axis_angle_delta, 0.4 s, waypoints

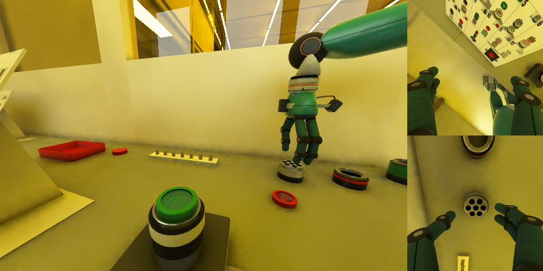R 405 -388 74, -1 0 -100, -85 53 0, 71, tips 0 -45 145, 12 43 147, -12 44 147. L 361 329 308, 24 0 -97, 0 -100 0, 126, tips 0 75 145, 12 -74 147, -12 -74 147. Base. Camera 191 -38 193, 89 -39 -22, -40 -91 0

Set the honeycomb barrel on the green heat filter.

right position: -0.1 0.0 -5.2; rotation: -0.11 0.10 0.99 0.1; gripper: 7.2; thumb: 0.0 0.0 0.0; index: 0.0 0.0 0.0; middle: 0.0 0.0 0.0
left position: 0.0 0.0 0.0
base: 0.0 0.0 0.0
